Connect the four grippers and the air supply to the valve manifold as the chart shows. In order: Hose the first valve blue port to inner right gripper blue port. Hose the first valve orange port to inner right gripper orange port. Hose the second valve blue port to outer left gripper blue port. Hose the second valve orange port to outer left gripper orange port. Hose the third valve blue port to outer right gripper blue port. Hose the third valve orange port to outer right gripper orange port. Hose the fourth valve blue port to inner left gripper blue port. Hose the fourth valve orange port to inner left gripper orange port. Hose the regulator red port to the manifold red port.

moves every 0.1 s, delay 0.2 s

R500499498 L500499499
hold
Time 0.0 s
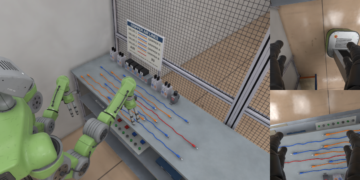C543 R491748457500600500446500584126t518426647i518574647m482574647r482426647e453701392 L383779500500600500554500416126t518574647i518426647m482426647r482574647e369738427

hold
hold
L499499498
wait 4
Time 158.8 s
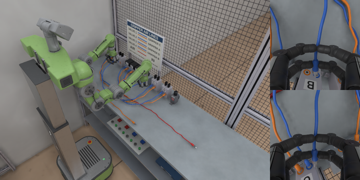C543 R513784573486595526462470588000t519493629i518507631m482510628r482488629e466747507 L448784649500600494417503556000t517510631i518496631m482491629r482513628e400739594

R477512540505490504500 L501516513502511501500t501477482
R487518534504488502500 L505516508501510500500
R496520524502487501500 L506514504501509500500
R501518515501489500500 L505511502501507500500t501477481r500471478
R503513508501492500500 L503508501501505499500m500530476
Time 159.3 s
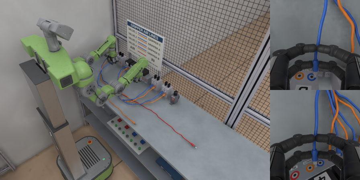C543 R501791595474592529449462577000t519493629i518507631m482510628r482488629e466747518 L448793658497600496430501571000t518510631i518496631m482490629r482513628e402742600

R502509503501495500500 L501505500501503499500
R501503500
R501500499501499499500
L500499498
hold
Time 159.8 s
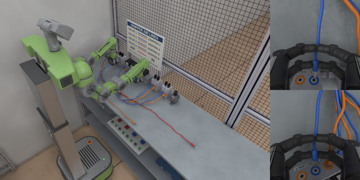C543 R502796599471592526441461570000t519493629i518507631m482510628r482488629e469744524 L449796659497600497434500575000t518510631i518496631m482491629r482513629e403743601

hold
hold
R500500498 L500498498
R501500497 L500497497
hold
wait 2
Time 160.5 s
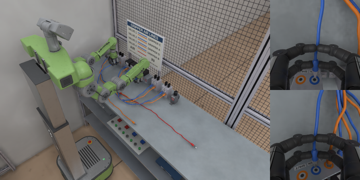C543 R502796599471592526440461570000t519493629i518507631m482510628r482488629e469744524 L450796659497600497434500575000t518510631i518496631m482491629r482513629e403743600

R499498501500502501500 L500499500500501501500
R499497502499503501500 L501500501
R500498502 L503499501
R502499501 L503499500
R503499502 L503499501500500500500
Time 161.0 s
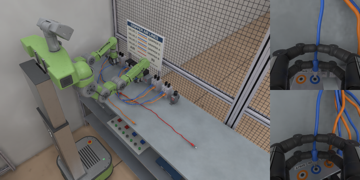C543 R502796599471592527442461572000t519493629i518507631m482510628r482488629e470743524 L450796659496600497435500576000t518510631i518496631m482491629r482513629e404742601

R504498503 L503499502
R505499503 L505498504
R505499503 L506498504
L506497504
R503500502 L506498504
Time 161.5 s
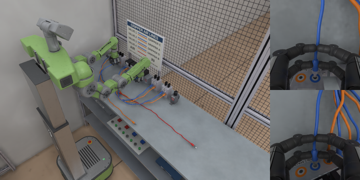C543 R504796601471592526442461572000t519493629i518507631m482510628r482488629e472740526 L452797660496600496435500576000t518510631i518496631m482490629r482513629e406740603

hold
hold
hold
R504500503 L502497500
R506499504501501499500 L498497497
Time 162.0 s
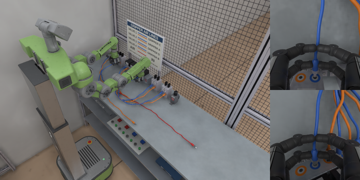C543 R504795602471592526442461572000t519493629i518507631m482510629r482488629e472739527 L452797660496600497435500576000t518510631i518496631m482490629r482513628e406740603

R507498505 L495499495
R508497505501500499500 L493499493
R508496504
R505497502 L498499497
R503498501
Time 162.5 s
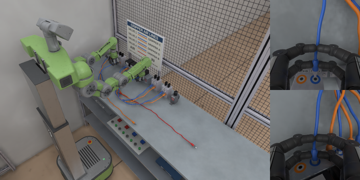C543 R506796604471592527443461572000t519493629i518507631m482510628r482487629e473738528 L450796658496600497435500576000t518510631i518496631m482490629r482513629e404742601

R501498499
R499498498
R498499497
R498499497
hold
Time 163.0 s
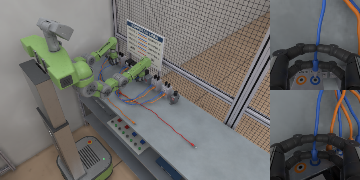C543 R506796603472592527443461572000t519493629i518507631m482510629r482487629e473739527 L450796659496600497435500576000t518510631i518496631m482490629r482513629e404742601

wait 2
R499499498m500472478
R500499499t499512490i500477480m500479485r500523484
Rt499499498i500495493m500495496r500508496
R500499499t500489502i500510499m500507502r500495501
Rt500488503i500513500m500509502r500493502
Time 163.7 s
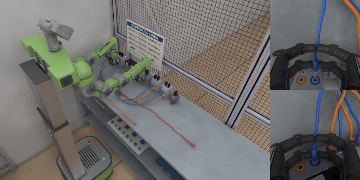C543 R506796603472592527442461572000t519493629i518507631m482510629r482487629e473739527 L450796659496600497435500576000t519510631i518496631m482490629r482513629e403743600

Rt500488503i500513500m500509502r500493501
Rt500496501i500506501m500505501
Ri500501500m500501500r500499500
Rt500502500r500501500
hold
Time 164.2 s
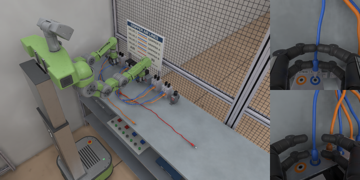C543 R506796603472592527443461572025t518479631i518520630m482520631r482480631e473739527 L450796659496600497435500576000t519510631i518496631m482490629r482513629e404743601

Ri500499500
R499499498
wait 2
L501499500
L503500502501500499500
R499499498 L505500503
L505499503
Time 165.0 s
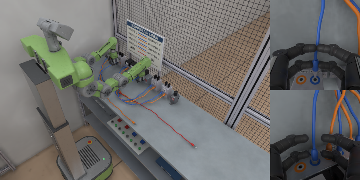C543 R506796603472592527442461572022t518481631i518519630m482519631r482481631e473739527 L450796659496600497435500576000t519510631i518496631m482490629r482513629e404742601

L505498503
L506497504
L506497504
hold
hold
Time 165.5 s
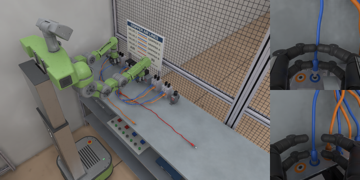C543 R506795603472592528442461572022t518481631i518519630m482519631r482481631e473739527 L452797660496600497435500576000t519510631i518496631m482490629r482513629e405740603

hold
hold
Re500509500 L502497500e503493503
L498497497
L495498495
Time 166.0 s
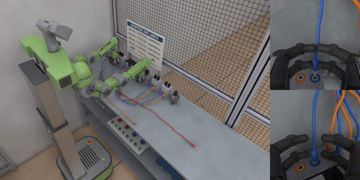C543 R506795603472592527442461572022t518481631i518519630m482519631r482481631e473738528 L452797660497600498435500576000t519510631i518496631m482490629r482513629e405740603

L493498493
L494498493
hold
hold
hold
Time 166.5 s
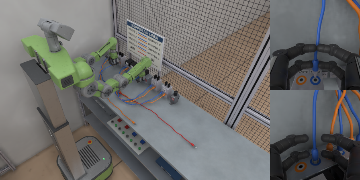C543 R506796603472592527443461572022t518481631i518519630m482519631r482481631e473741527 L450797659497600498435500576000t519510631i518496631m482490629r482513629e403742600

hold
hold
hold
L499499499
hold
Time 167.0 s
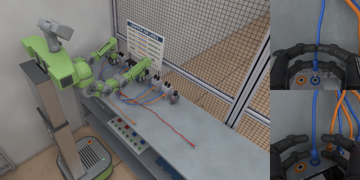C543 R506796603472592527443461572022t518481631i518519630m482519631r482481631e473741527 L450797659497600497435500576000t519510631i518496631m482490629r482513629e403742600

hold
hold
L501497499
L501495499
L502496500
L502498501
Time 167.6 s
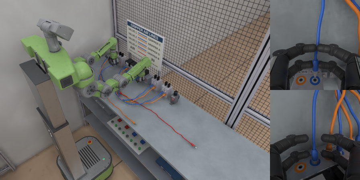C543 R506796603472592527443461572022t518481631i518519630m482519631r482481631e473741527 L450796659497600497435500576000t519510631i518496631m482490629r482513629e403742600

L503499502
L504499502
L505498503
L505499503
L504498502
